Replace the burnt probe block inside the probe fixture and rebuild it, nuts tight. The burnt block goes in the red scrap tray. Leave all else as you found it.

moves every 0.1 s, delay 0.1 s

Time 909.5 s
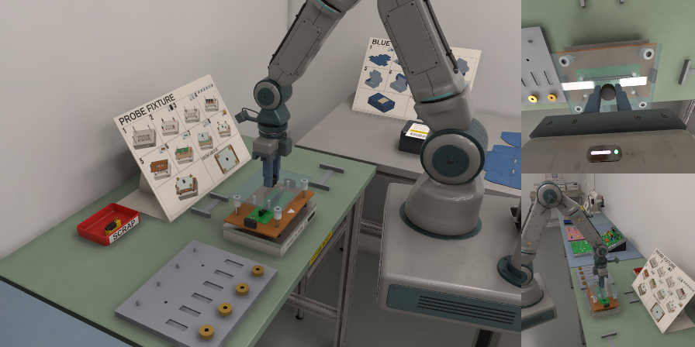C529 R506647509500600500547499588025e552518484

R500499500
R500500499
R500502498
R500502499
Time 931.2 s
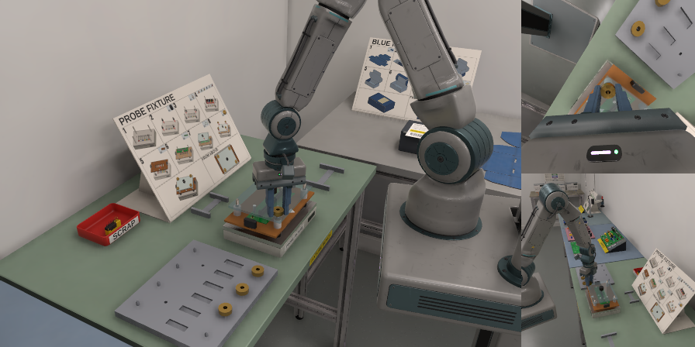C529 R509654486500600500401500486026e553520493

R500501500500564500500
R500501500500563500500
R500501500500562499500
R501501500500563500500
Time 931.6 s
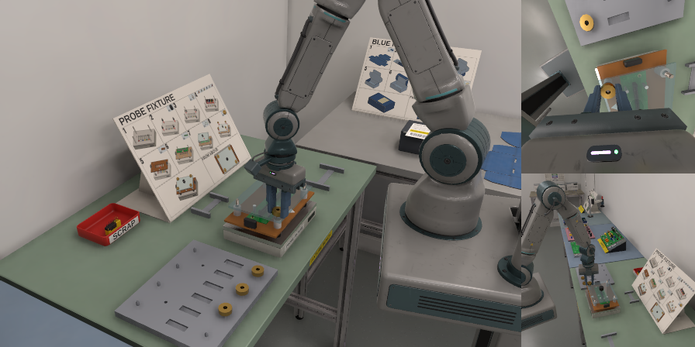C529 R509654486500600500436500577026e551518483

R500501500500563500500
R500501500499563500500
R500501500499563500500
R500501500500563500500
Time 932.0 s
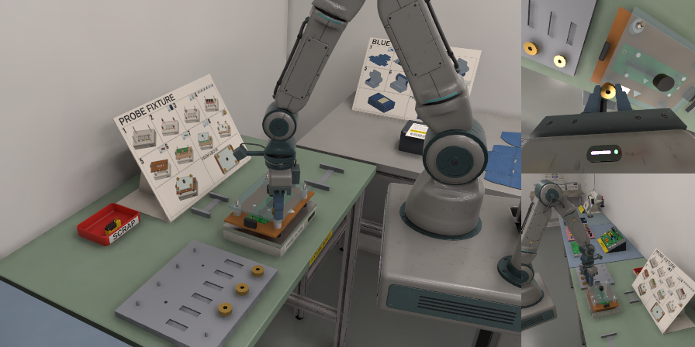C529 R509654486500600500521500598026e549518476

R500501500500563500500
R500501500499563500500
R500501499500563500500
R500501499500562500500
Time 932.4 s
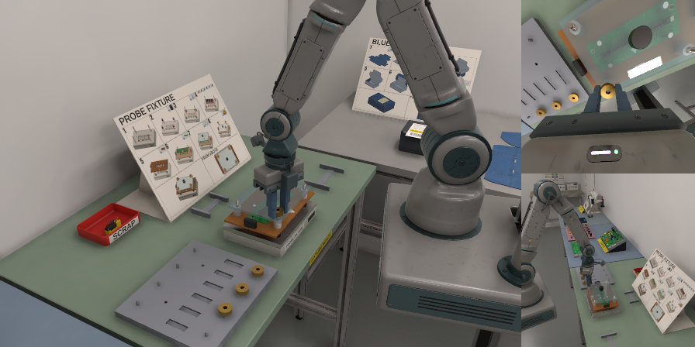C529 R509654486500600501589500545026e547518468

R500501500500562500500
R500501500500563500500
R500501500500563500500
R500501500500563500500
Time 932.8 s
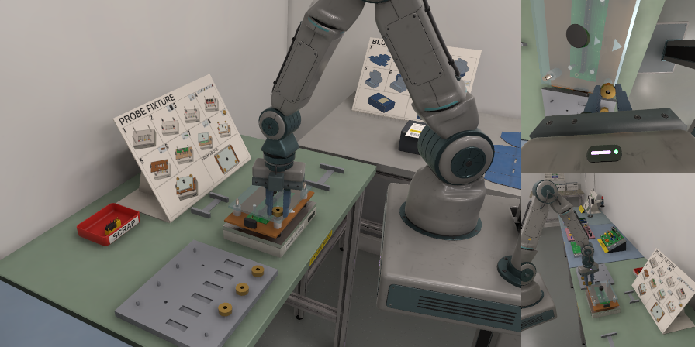C529 R509654486501600501591500458026e545519460

R500501500500563500500
R500501500500563500500e494505483
R501501500500563500500
R501501500500560500500
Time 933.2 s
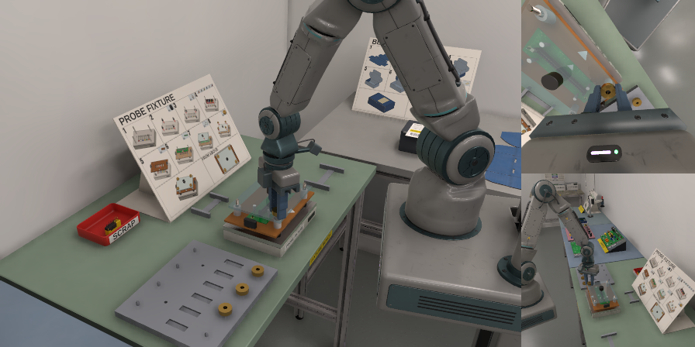C529 R509654486501600500524500403026e543521453

R501501500500548500500
R500501500500532500500
R500501500500516500500
R500501500500506500500
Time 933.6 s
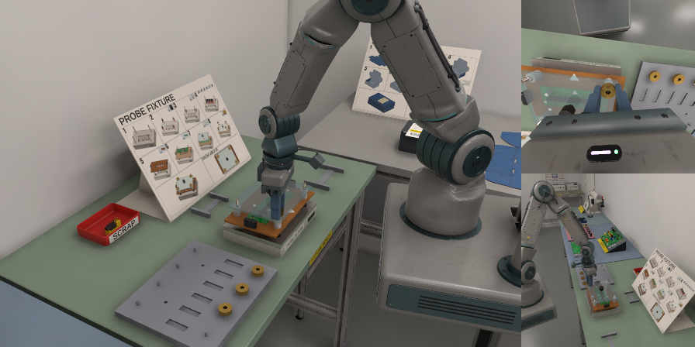C529 R509654486501600500467500406026e541523448

hold
hold
R500501500500499500515
R500501500500499500509
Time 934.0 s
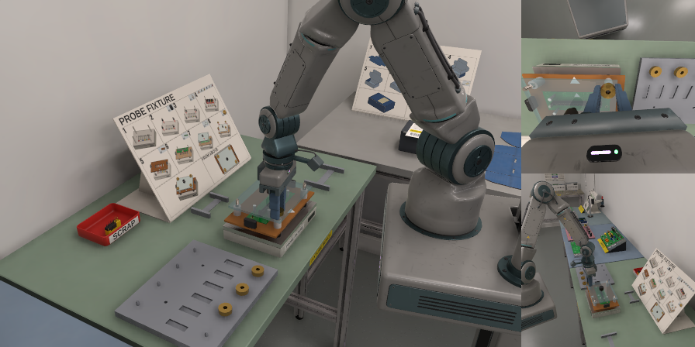C529 R509654486501600500461500408026e541524447

hold
hold
hold
R501500500500500500504
hold
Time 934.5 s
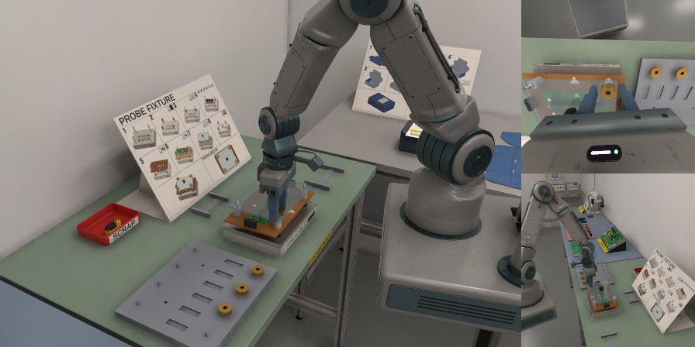C529 R509654486501600500462500407035e541524447

R500500500
R500500500500495500500
R500500500500475500500
R500500500500452500500
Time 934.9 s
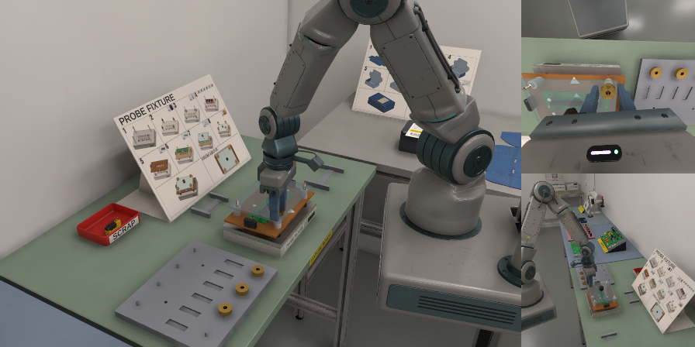C529 R509654486501600500464500407035e541523447

R500500501500440500500
R500500500500438500500
R500499500500437500500
R500499500500437500500
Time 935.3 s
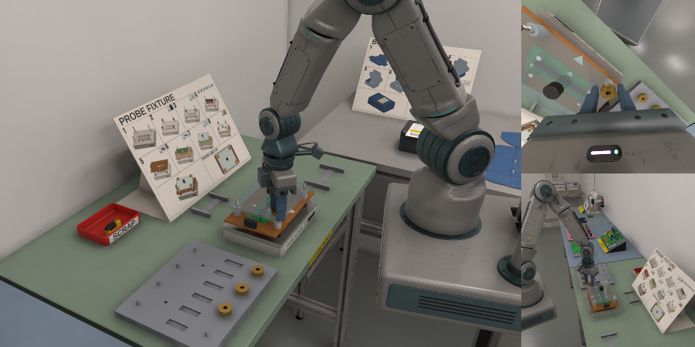C529 R509655486501600501538500408035e543521455

R500500500499437500500
R500500500499438500500
R500500500500438500500
R500499500500437500500
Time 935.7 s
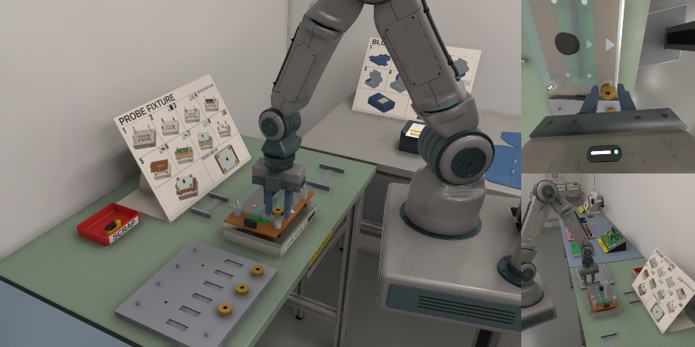C529 R509655486500600500596500473035e545519464

R500500500500437500500
R500500501500438500500
R500500500500438500500
R500499499500437500500
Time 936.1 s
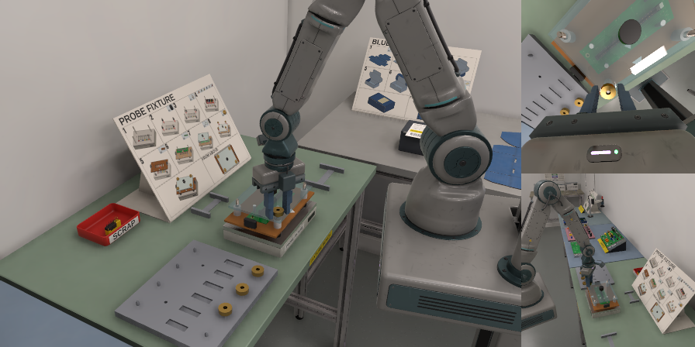C529 R509655486500600501581499558035e547518471

R500499500500437500500
R500500500500438500500
R500500500500438500500
R500500500500438500500
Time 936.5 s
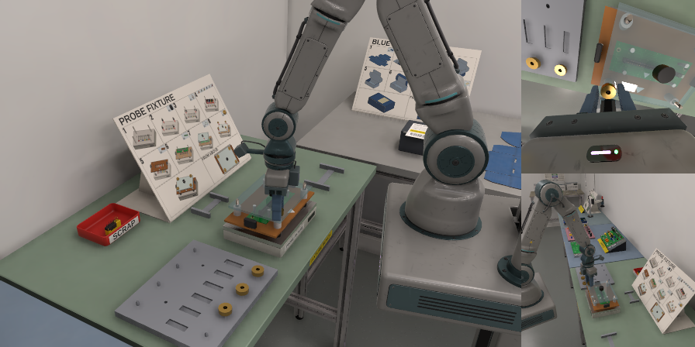C529 R509654486500600500505500600035e549518478

R500500500500437500500
R500500500500437500500
R500500500500438500500
R501500500500438500500
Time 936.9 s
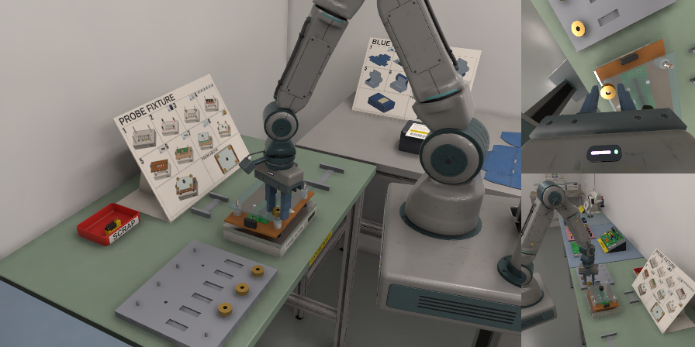C529 R509655486501600500418500557035e551519488

R501500500500438501500
R500500500500437501500
R500500500500437500500
R500500501500438500500
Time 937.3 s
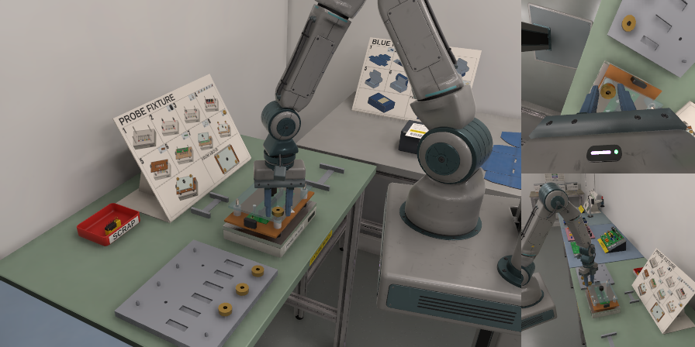C529 R509655486500600500401500483035e553520494

R500500501500438500500
R500500500500440501500
R500500500500452501500
R500500500500468500489
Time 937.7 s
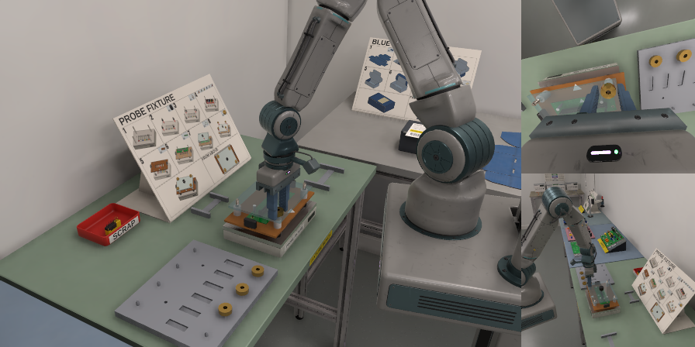C529 R509655486501600500459500409035e556524505

R501500500500484500500
hold
R500500500500499500495
R500500500500504500500
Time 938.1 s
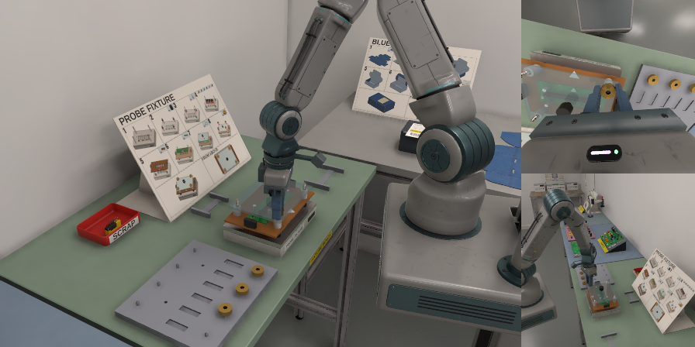C529 R509655486501600500479500402027e556525507

R500500500500525500500
R500500500500548500500
R500500500500560499500
R500500500500563499500
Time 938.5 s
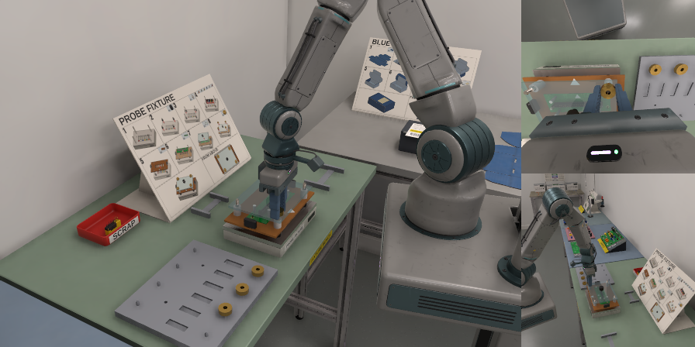C529 R509655486500600500448500414026e555523503

R500500500500563499500
R500500500500563500500
R500500500500563500500
R500500500500563500500
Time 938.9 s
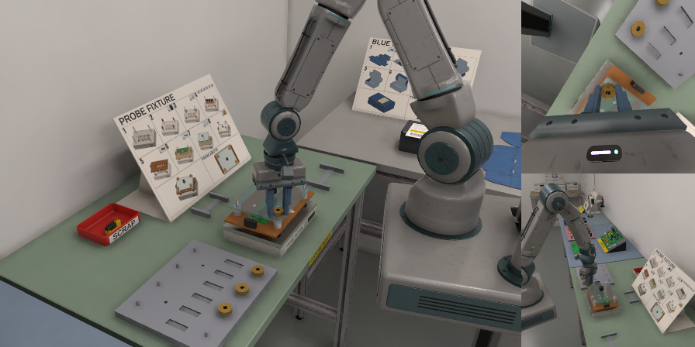C529 R509655486500600500400500499026e552520491

R500500500500562500500
R500500500499562499500
R500500500499563500500
R500500500500563500500
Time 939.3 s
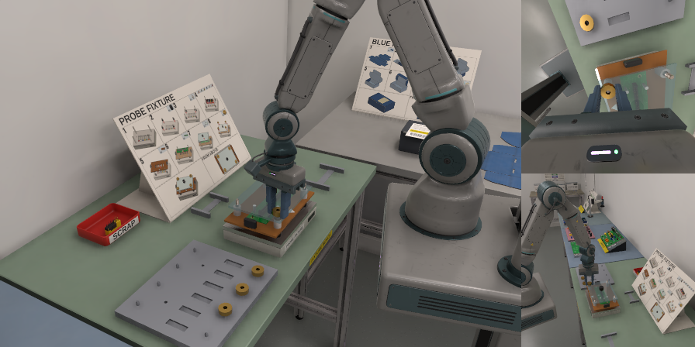C529 R509655486500600500428500569026e551519485

R500500500500562499500
R500500500500562499500
R500500500500563500500
R500500500500563500500
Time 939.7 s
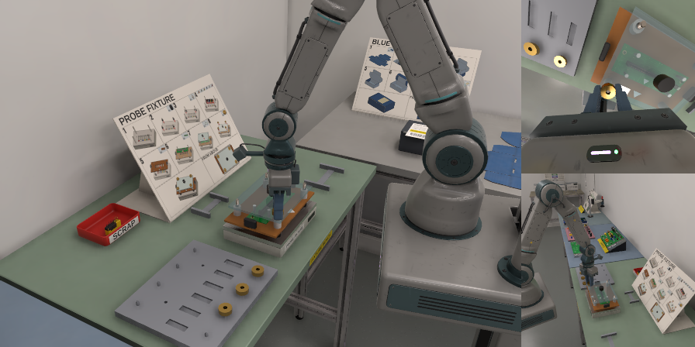C529 R509655486500600500521500598026e549518476

R500500500500563500500
R500500500500562500500
R500500500500562500500
R500500500500562500500
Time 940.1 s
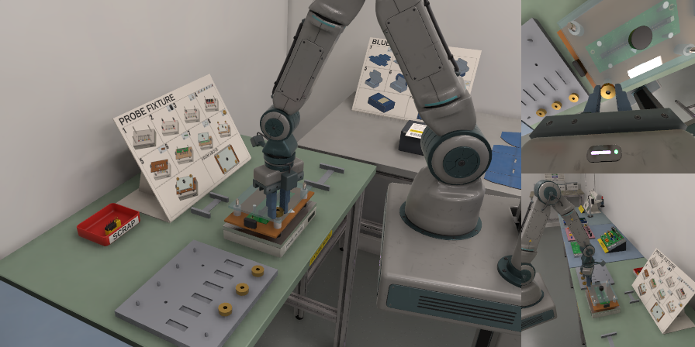C529 R509654486500600501589499545026e547518468

R500500500500563500500
R500500500500563500500
R500500500500563500500
R500500500500562500500
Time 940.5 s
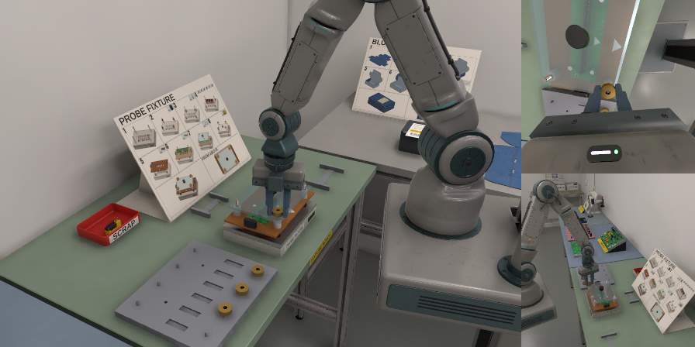C529 R509654486500600501595500468026e545519463

R500500500500562500500
R501500500500563500500
R501500500500563500500
R501500500500560500500e495506481
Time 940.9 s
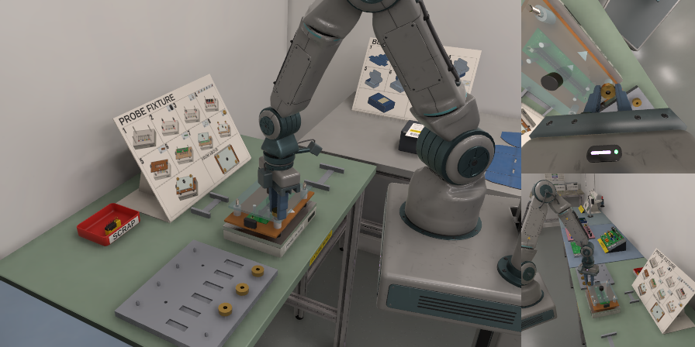C529 R509654486500600500524500403026e542522452

R500500500500547500500
R500500500500532499514
R500500500500517499509
hold
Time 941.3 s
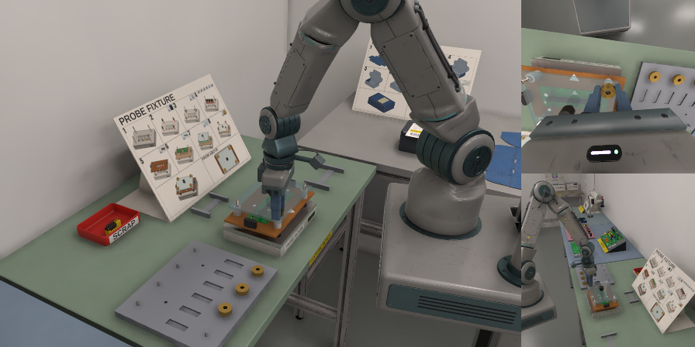C529 R509654486501600500467500406038e541523448

hold
hold
hold
R500500500500475500500
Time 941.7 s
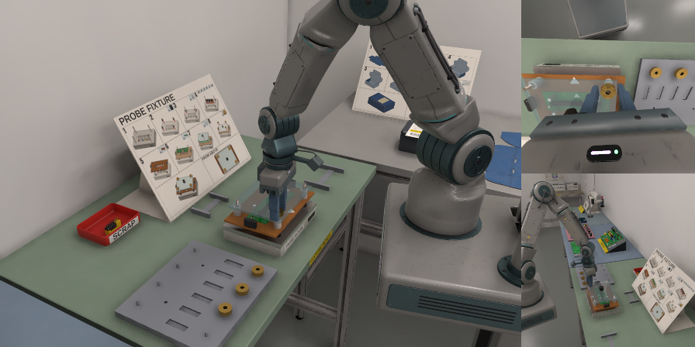C529 R509654486501600500462500407035e541524447

R501500500500450500500
R501499501500438501500
R500500500500437501500
R499500500500437500500
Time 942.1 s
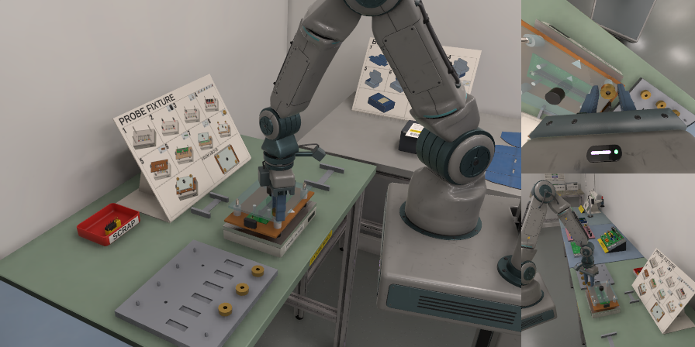C529 R509654486500600501539501408035e543521455

R500500500500437499500
R500499500499438500500
R500500500499438500500
R500500500500437500500
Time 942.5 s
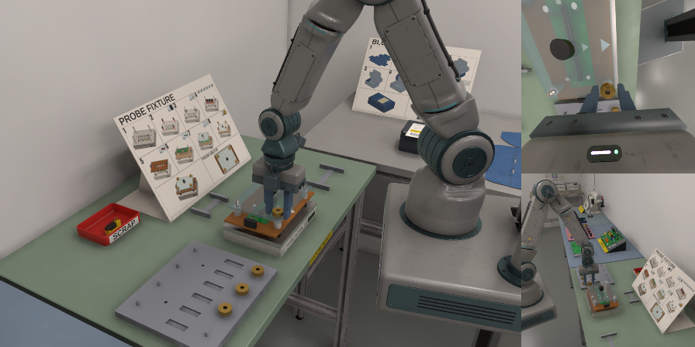C529 R509655486500600500596500472035e545519463

R500500500500437500500
R500500500500438500500
R500500501500438500500
R500500500500437500500
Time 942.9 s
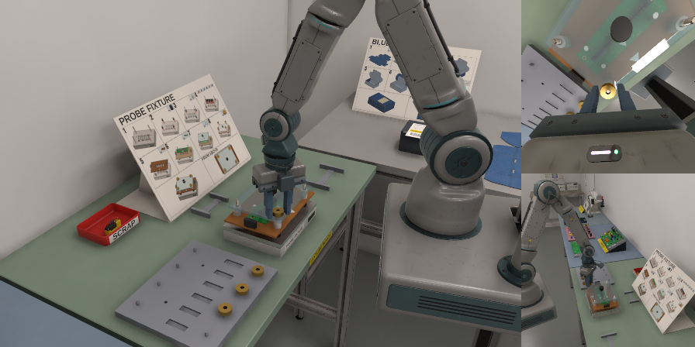C529 R509655486500600501587499549035e547518469

R500500499500437500500
R500500500500438500500
R500500500500438500500
R500500500500438500500
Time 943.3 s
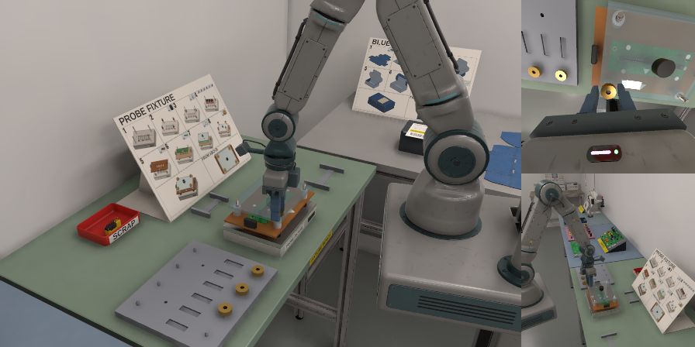C529 R509655486500600501505499600035e549518478

R500500500500437500500
R500500500500437500500
R500500500500438500500
R500500500500438500500
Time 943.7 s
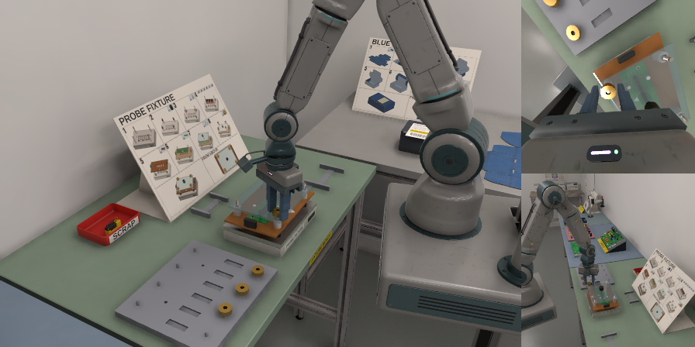C529 R509655486500600500425500566035e551519486

R501500500500437500500
R501500500500437500500
R500500500500438500500
R500500500500438501500
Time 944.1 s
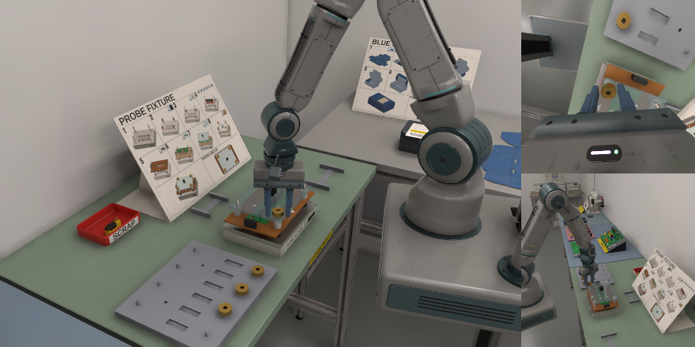C529 R509655486501600500402501483035e553521494

R500500501500438501500
R501500500500438500500
R500500500500440500500
R499500500500452501500
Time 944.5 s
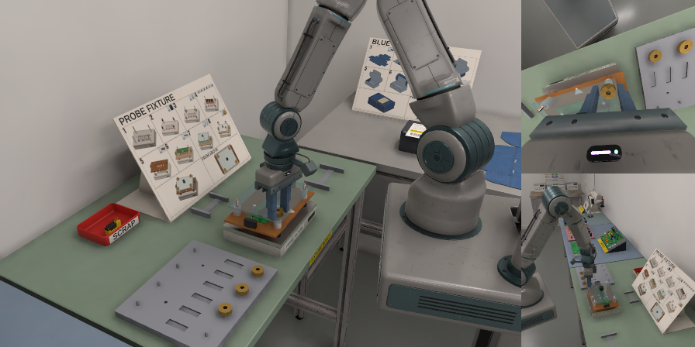C529 R509655486501600500442501419035e554523501

R500499501500468501485
R501500500500484500500
R500500500500498500500
R500500500500524500500
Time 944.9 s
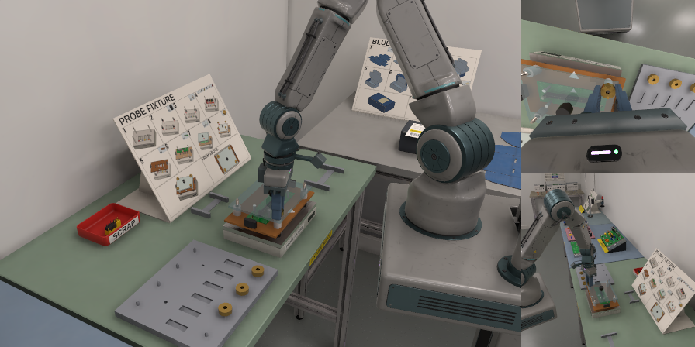C529 R509655486500600500478500403026e556525506

R500500500500547499491
R500500500500559499500
R500500500500562500500
R500500500500562500500
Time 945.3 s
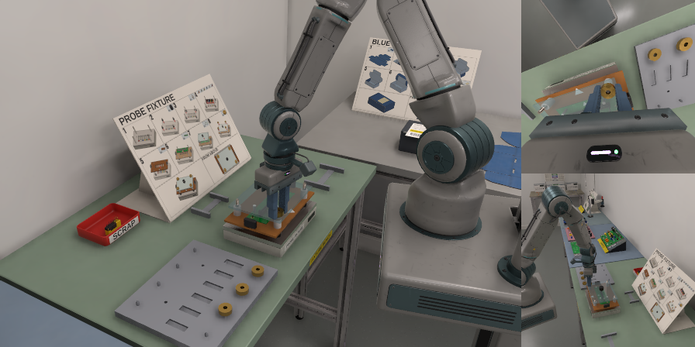C529 R509655486501600500424501435025e554522501

R500501500500562500500
R500500500499562500500
R500500500499562500500
R500500500500561500500
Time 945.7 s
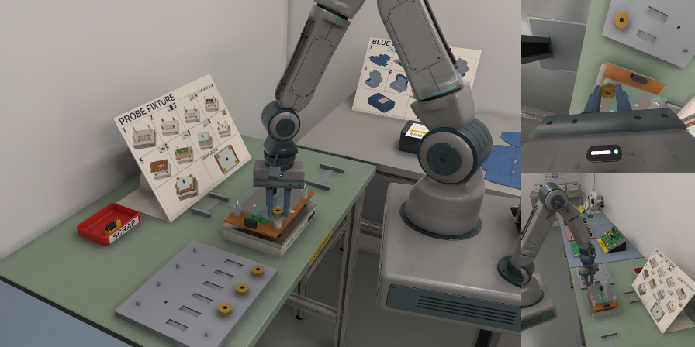C529 R509655486500600500402500518025e552520492

R500500500500561499500
R500500500500562499500
R500500500500562499500
R500500500500561499500
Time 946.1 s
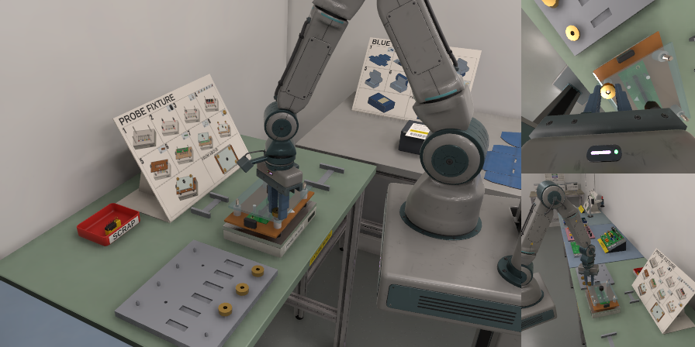C529 R509655486500600500452500588025e550519484

R500500500500561499500
R500500500499561500500
R500500500499562500500
R500500500500562500500
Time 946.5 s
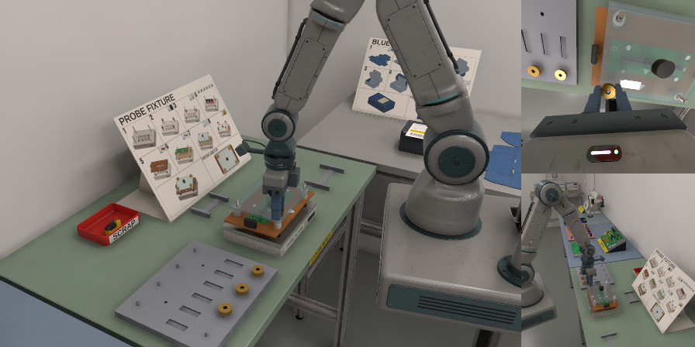C529 R509655486500600501547499588025e548518474

R500500500500562500500
R500500500500561500500
R500500500500561500500
R500500500500561500500
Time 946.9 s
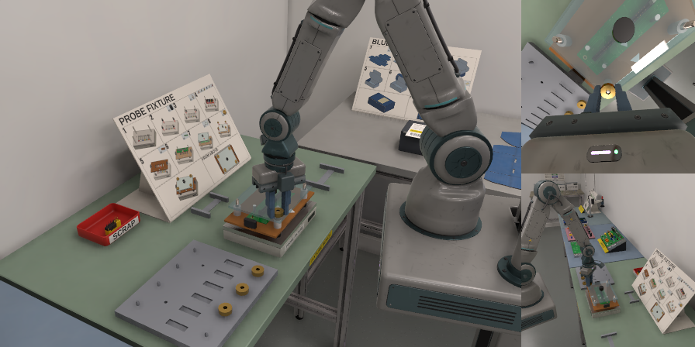C529 R509655486501600501595499531025e547518469

R500500500500562500500
R500500500500562500500
R500500500500561500500
R500500500500561500500
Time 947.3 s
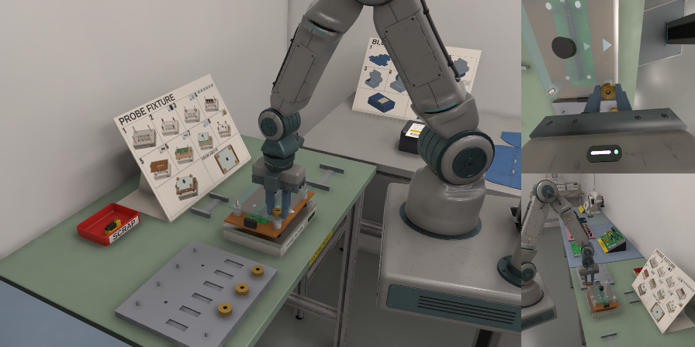C529 R509655486501600500578500437025e544520459

R501500500500562500500
R501500500500562500500
R501500500500561500500
R501500500501561500500e494507480
